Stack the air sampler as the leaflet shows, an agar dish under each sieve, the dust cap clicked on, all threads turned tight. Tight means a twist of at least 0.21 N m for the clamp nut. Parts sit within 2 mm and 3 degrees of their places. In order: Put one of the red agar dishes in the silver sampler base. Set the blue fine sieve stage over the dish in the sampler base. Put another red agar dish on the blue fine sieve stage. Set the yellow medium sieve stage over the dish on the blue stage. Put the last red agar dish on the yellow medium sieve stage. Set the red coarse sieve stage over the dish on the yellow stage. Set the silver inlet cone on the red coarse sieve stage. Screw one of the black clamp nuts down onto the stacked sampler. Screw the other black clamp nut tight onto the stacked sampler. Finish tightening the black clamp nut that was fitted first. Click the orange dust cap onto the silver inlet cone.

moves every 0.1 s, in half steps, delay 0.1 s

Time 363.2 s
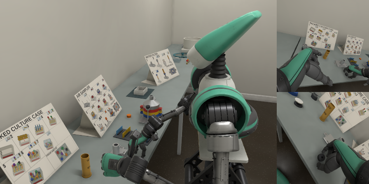C521 R496694528500600500400500491024t516519624i515574625m506543574r490540566l479540559e573653599 L479640449515557581598500482068t515509624i515397625m506456574r490460566l479461560e567658412

Rt499502500i500497500
Rt499504500i500495500
Ri500495500
Rt500504501i500495500
Ri500494500
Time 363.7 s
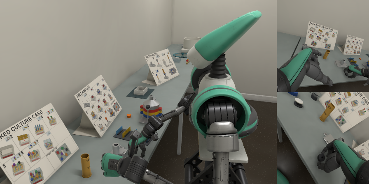C521 R496694528500600500400500491019t515523624i515570626m506543574r490540566l479540559e573653599 L479640448515557581598500482068t515509624i515397625m506456574r490460566l479461560e567658412

Rt500504500i500494500
Rt500506500i500494500
Rt500506500i500494500
Rt500504499i500495498
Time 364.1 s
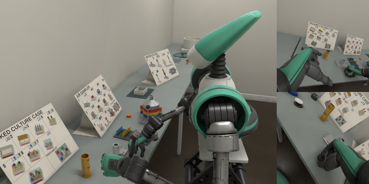C521 R496694528500600500400500491012t515527625i515565626m506543574r490540566l479540559e573653599 L479640448515557581598500482068t515509624i515397625m506456574r490460566l479461560e567658412

Rt501509497i502490496m500500498r500501498l500500498
Rt501515496i502485495m500500497r500500497
Rt501515496i502486496m500500497r500500497l500500497
Rt501515496m500500497r500500497
